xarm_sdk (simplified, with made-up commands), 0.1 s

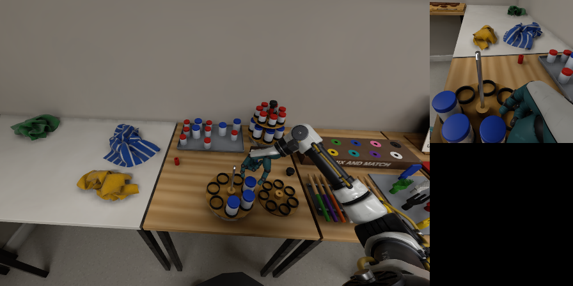R 411 -296 120, -35 41 -84, 76 65 0, 31, tips 15 15 124, 15 78 126, 7 43 73, -10 40 64, -21 39 58. Base. Head -20 39. Camera 100 -34 642, 69 -26 -68, -34 -94 2
arm.set_servo_cartesian([410.6, -296.0, 120.4, -179.8, -32.6, 130.4])
arm.set_gripper_position(273)
arm.move_thumb(15.2, 14.9, 124.4)
arm.move_index(15.2, 78.2, 125.6)
arm.move_middle(6.6, 43.3, 73.0)
arm.move_ring(-9.8, 40.5, 64.1)
arm.move_little(-21.2, 38.9, 58.3)
base.move(0.0, 0.0, 0.0)
head.move(-19.8, 39.5)

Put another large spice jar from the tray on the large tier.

arm.set_servo_cartesian([429.0, -328.3, 149.1, -179.8, -29.9, 123.3])
arm.set_gripper_position(299)
arm.move_thumb(15.2, 12.9, 124.6)
arm.move_index(15.2, 80.3, 125.6)
arm.move_middle(6.6, 43.3, 73.9)
arm.move_ring(-9.8, 40.4, 65.7)
arm.move_little(-20.8, 38.8, 59.0)
base.move(0.0, 0.1, 0.0)
